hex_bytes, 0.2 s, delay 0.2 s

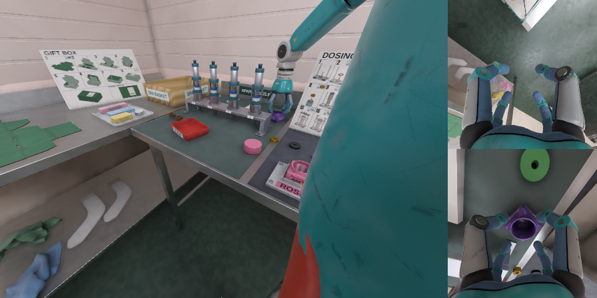R 236 228 638, 0 100 0, 54 0 -84, 62, tips 0 -38 123, 38 0 123, 0 38 123, -38 0 123. L -336 142 -116, -1 100 0, 81 1 -59, 59, tips 0 36 123, 36 0 123, 0 -36 123, -36 0 123. Base. Head -54 34. Camera 278, 0 57 82, 100 0 0

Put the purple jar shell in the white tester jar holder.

7FC7FA83C80080080081E80080080080080080080080080080080080080080080080080080086D800800800800800800800800800800800800800800800800800
